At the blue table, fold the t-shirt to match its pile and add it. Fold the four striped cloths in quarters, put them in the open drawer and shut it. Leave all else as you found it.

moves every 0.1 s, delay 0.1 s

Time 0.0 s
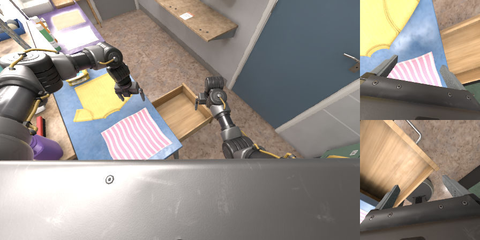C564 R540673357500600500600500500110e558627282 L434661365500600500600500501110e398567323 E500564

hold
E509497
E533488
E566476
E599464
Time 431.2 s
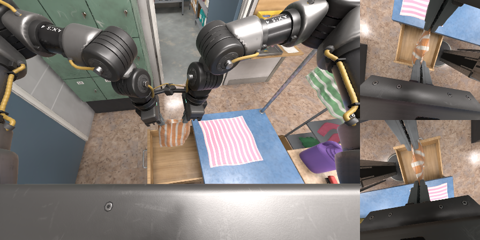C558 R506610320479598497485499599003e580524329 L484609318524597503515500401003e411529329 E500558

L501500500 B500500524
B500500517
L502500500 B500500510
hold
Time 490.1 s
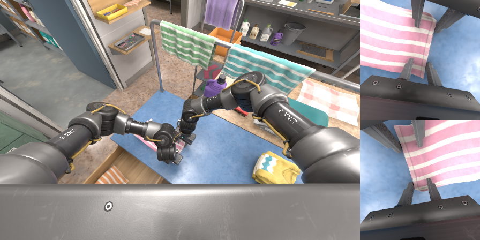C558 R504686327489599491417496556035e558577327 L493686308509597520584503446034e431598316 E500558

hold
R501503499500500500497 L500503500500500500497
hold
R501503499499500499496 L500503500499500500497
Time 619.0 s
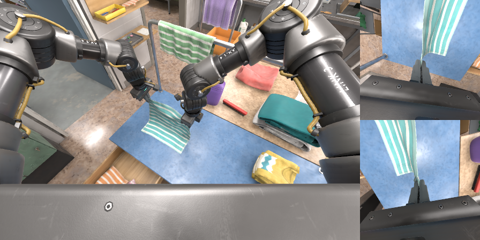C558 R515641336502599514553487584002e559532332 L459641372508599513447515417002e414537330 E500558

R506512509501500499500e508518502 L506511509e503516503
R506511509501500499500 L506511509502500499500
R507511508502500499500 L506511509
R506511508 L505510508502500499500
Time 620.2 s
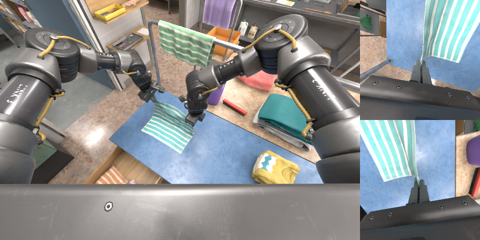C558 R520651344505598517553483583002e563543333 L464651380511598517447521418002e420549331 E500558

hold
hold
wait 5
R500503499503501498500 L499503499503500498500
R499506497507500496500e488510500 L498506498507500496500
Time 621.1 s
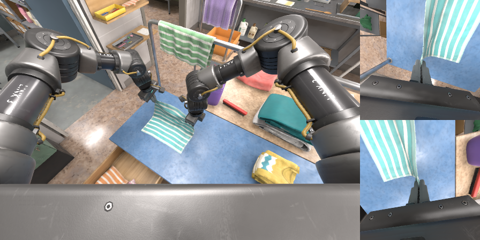C558 R520651345505598518553482583002e563543333 L464651380511598518447521418002e420549331 E500558

R497507496509500495500e484517498 L496508497509500494500
R497507496510500494500 L495508497510499494500
R497509495508500494500 L495509495508499495500
R497510495506499496500 L496510494506500496500
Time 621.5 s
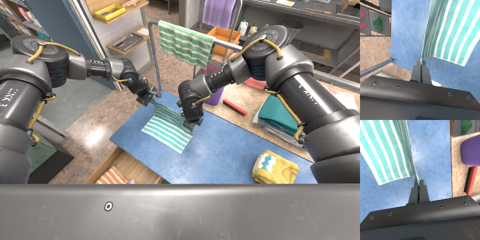C558 R520655343512595529551469580002e557548332 L463655379518594530450535421002e411552329 E500558

R497510495504500498500 L497509494505500497500
R497510495504500498500 L497509494504500497500
R496510493503500498500 L496510493504500498500
R495509493503499498500 L495510493503499498500
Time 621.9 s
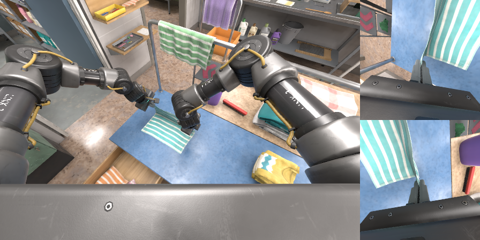C558 R518659341516592535550462578002e550553331 L461659377522591536452542423002e404556327 E500558

R495508493503499498500 L495510491503499498500
R496509493503500498500 L495508492503500498500
R496508493503500499500 L496507492503500498500e485514491
R496507494502500499500 L496507493503500498500
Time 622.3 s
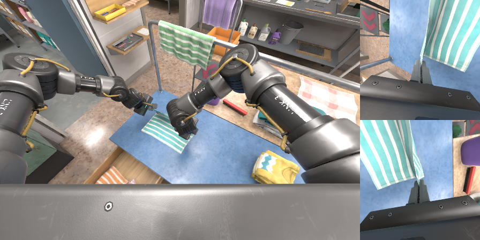C558 R516663338518590539548458577002e544557329 L459662374524589540453546425002e400559324 E500558

R496506494502500499500 L496506494503500498500
R497505495502500498500 L496505495
R499503496
hold
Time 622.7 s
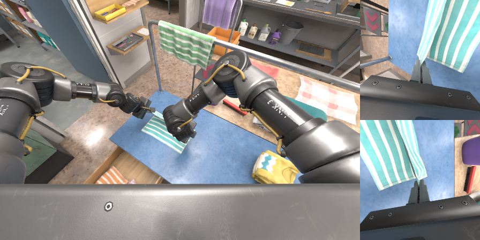C558 R515665336520589541547454576002e540561328 L457665372526587542455550426002e395564321 E500558

R500500500
hold
L500500499
hold
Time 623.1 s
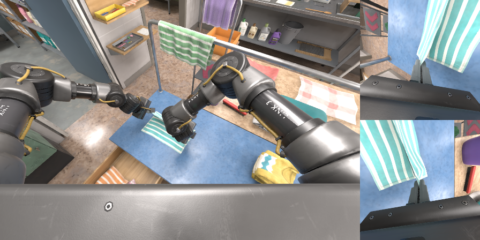C558 R514665336520589541547454576002e539561327 L457665371526587542454550426002e395564321 E500558

hold
L500500500
hold
R500501499 L500501499
R499504497 L499504497
R498506496500499501500e503510499 L497506495501500500500
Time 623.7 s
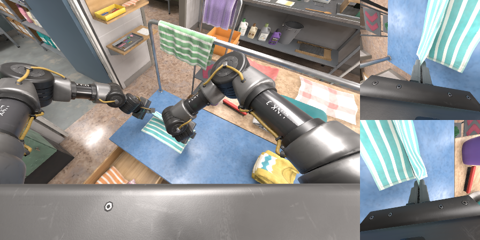C558 R514665336520589541547454576002e539561327 L457665371526587542454550426002e395564321 E500558

R497508495e506514499 L496508494
R496509494e503514498 L495509494
R495509493499500500500 L495509493500499500500
R495510492 L495510491
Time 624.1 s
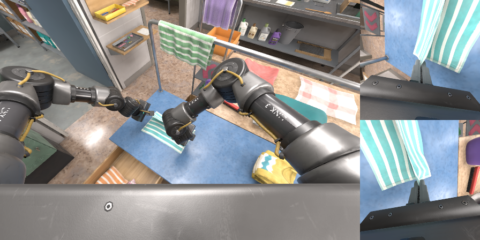C558 R513668334519589541547455576002e540566326 L456668369526587543454550427002e394566320 E500558

R494511491499499500500 L495511490
R494511491 L494511491
R495511491 L493511491
R494511491499500501500e501516495 L493511490
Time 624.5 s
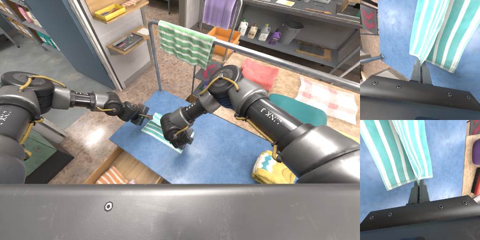C558 R511673330518590540546456577002e538570325 L453673365526587543455550426002e392569318 E500558

R494511490e505519495 L494511489e490513490
R494510490499499501500 L494511489500499499500e489515488
R494510490499499501500 L493511489e490513489
R494509490498500501500 L493509489
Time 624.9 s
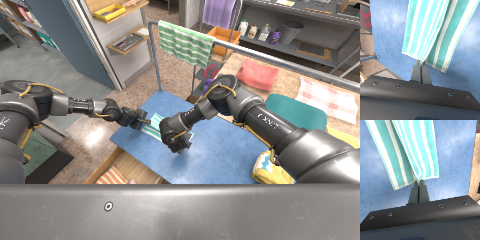C558 R508677326517590539546458578002e538577322 L450677361526587543456550426002e388574314 E500558

R494508489498500501500 L493508489
R493506490 L494506490
R493505489498500501500 L494505490
R494504490498500502500 L495504490
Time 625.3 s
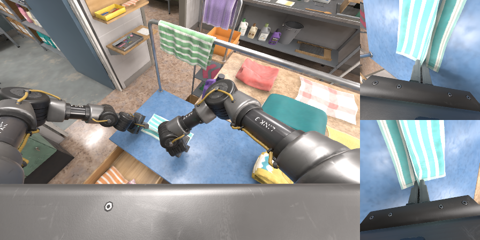C558 R506680322516591537547460579002e536580321 L448681357526586543456550426002e385577311 E500558

R495504491 L494504491
R496503493499500501500 L495503493
hold
L500500499
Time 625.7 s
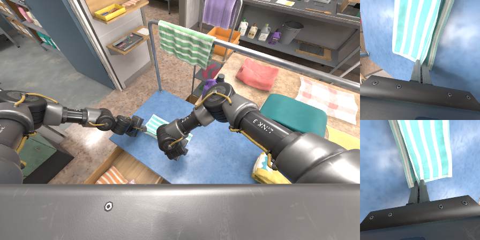C558 R503682319514593535547462580002e535581320 L445682353526586543456550426002e383578309 E500558

hold
hold
hold
R500500500500500500514 L500500500500500500514
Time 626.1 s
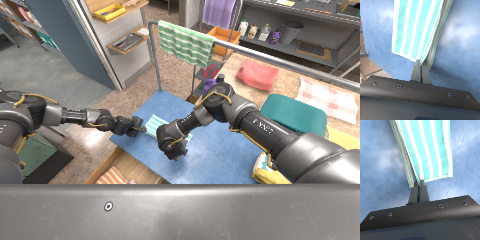C558 R503682319514593535548463580002e535581319 L445682353526586543456550426002e383578309 E500558

hold
hold
hold
hold
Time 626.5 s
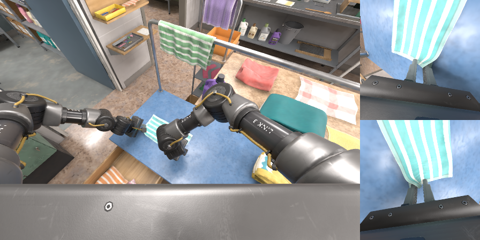C558 R503682319514593535548463580016e535581320 L445682353526586543456550426016e383578309 E500558

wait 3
R500500499
R499500497 L499499497500500501500
R497500495499500500500 L497499495499500501500
R496500492498500501500 L496499493498500501500
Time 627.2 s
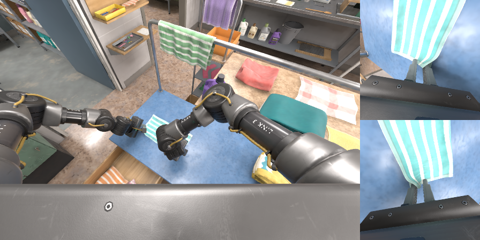C558 R503682318514593535547463580016e535582319 L445682352525587543456550426016e383578309 E500558

R495499491498500501500 L495499491498500501500
R494499490497500501500 L494498489497500502500
R492498489496500502500 L492498488496500503500
R492497488496500502500 L492497489496500503500
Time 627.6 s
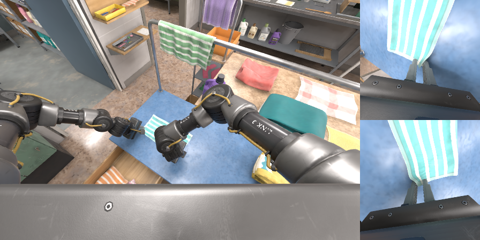C558 R501682314513594531548467581016e534582319 L443682349523589540455546424016e381576308 E500558

R494496490496500503500 L494496490496500503500
R496495493496499503500 L496495493495499503500
R499493497496499503500 L499494496495499503500e506489509
R501492499496499502500 L501492497495499502500
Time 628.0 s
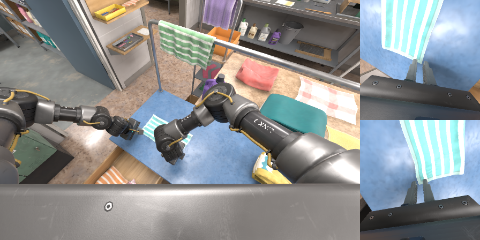C558 R498680311509596526549473583016e536581320 L440680345519592534454539421016e380574309 E500558

R501490500496498502500 L501490498495498503500
R501489501496498502500 L501489497495498503500
R501488501497499502500 L501488497495499502500
R501489501497499501500e506488506 L501488496496499502500
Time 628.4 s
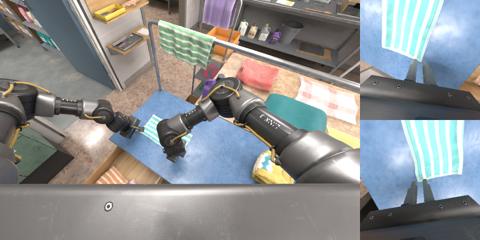C558 R499676311506598521547479586016e540578322 L440676344515595528454532417016e383569312 E500558

R501490501497499501500 L501489497497499502500
R501493501 L501493498
L500497499499500501500
hold
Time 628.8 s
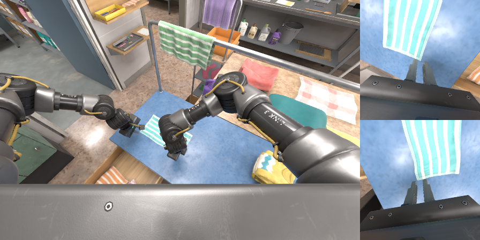C558 R499673311504598518547483587016e542575324 L441673343513596525454528416016e384566314 E500558

L500500500
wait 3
L501500500
hold
L501500500
hold
hold
R504499503499497500524 L503499496498497500524
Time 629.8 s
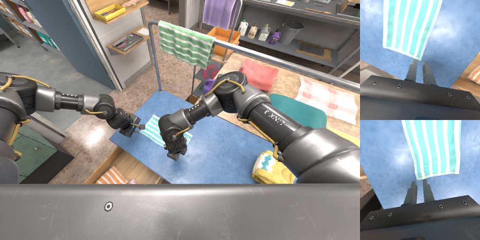C558 R499673311504598518547482587016e542575324 L441673343513596525454528416016e385566315 E500558

R507497507499494501500 L505497492497494499500
R509496511498492501500 L507496490497492499500
R509497511498491501500 L508496490496491499500
R508497511497491501500 L510497489495491499500
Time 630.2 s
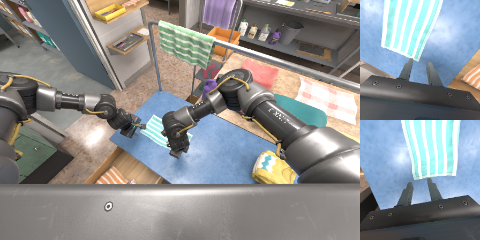C558 R501672314502599516541484590040e547573326 L443672340512597523460526412040e385566315 E500558

R508497511497490501500 L510497488495491499500
R508497512497490501500 L511497487495490499500
R508497512497489501500 L512497488495489499500
R508497513497489501500 L514497487495489499500
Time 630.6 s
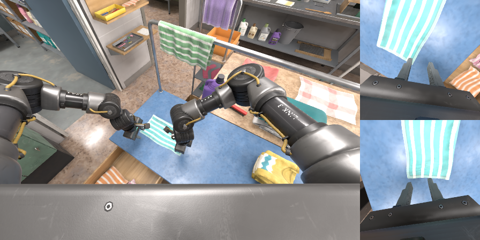C558 R505671318499599512528488595040e554570328 L447671336511598517473520406040e388566317 E500558

R508497514497488501500 L514498486495489499500
R507498513497488501500 L515498487494488499500
R507498513497487501500 L517498487494488499500e516502508
R506498513497487501500 L518498487494487499500e517500509
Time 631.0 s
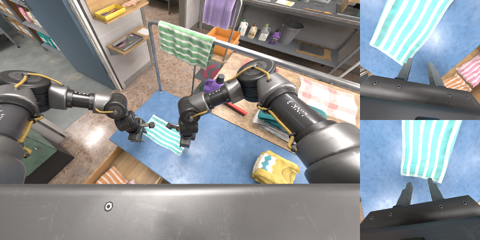C558 R508670324496600508512493599040e560567330 L452670330510599512489513401040e393568319 E500558

R506499513497487501500 L519499487494487499500e517504507
R505499511496486501500 L520499488493487499500e516505506
R505499511496486501500 L520500489494487499500e516506505
R504500511498486501500 L521500489496486498500e515507504
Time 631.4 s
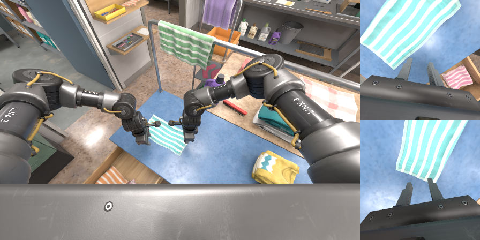C558 R510669329494600502492498600040e564564331 L460669325510599505508504400040e400569322 E500558

R503501510499486501500 L521500489499486498500e514508503
R502501508499486502500 L522500490501486498500e516509503
R502501508500486502500 L523501491501486499500
R502502507500486501500 L523503493501486499500
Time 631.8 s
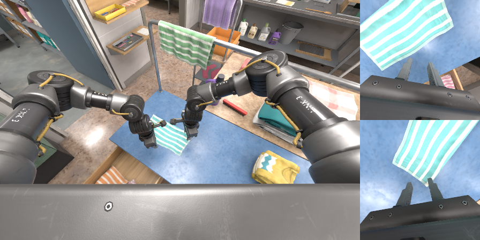C558 R511669333492600498472500596040e565562331 L469669321512599504528501404040e406572323 E500558

R502503506500486501500 L524503494502486499500
R501503505500487501500e503504499 L522503494502486498500
R501503504500488501500 L521503495502487498500
R501502502500492501500 L513502497501492499500
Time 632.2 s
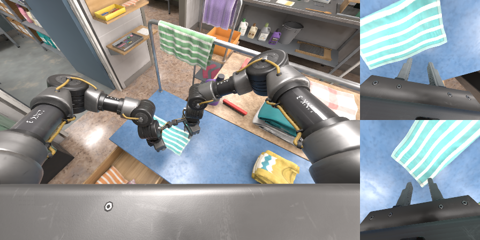C558 R512670336491600496454499589040e566562331 L478670318512599509546502411040e415577324 E500558

L505501499
L500500500500499500500
hold
hold
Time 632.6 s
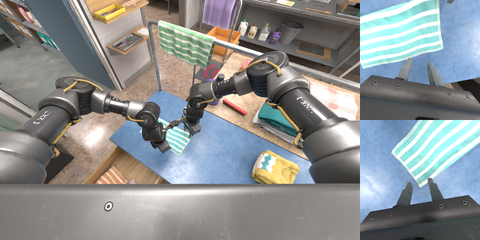C558 R512671336490599495448499585040e566563331 L481671318512599511553503415040e418578325 E500558

R500500500
R500501500500499500500 L501501499
R500502501500495501500 L508503498501495500500
R500504502500490501500 L516505497501491500500
